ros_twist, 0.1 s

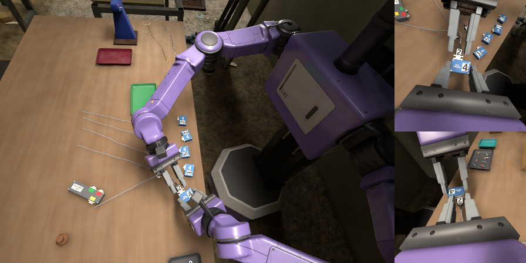R 559 120 79, -25 78 -57, 95 31 0, 25. L 534 165 69, 22 -67 -71, -95 -31 0, 44. Camera 625 302 705, -25 -48 -84, -95 30 11

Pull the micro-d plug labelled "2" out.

right_twist: {linear: {x: 0.012, y: -0.025, z: 0.004}, angular: {x: -0.01, y: -0.03, z: 0.02}}
right_gripper: {position: 0.000}
left_twist: {linear: {x: -0.005, y: 0.019, z: -0.004}, angular: {x: 0.02, y: 0.04, z: 0.02}}
left_gripper: {position: 0.034}
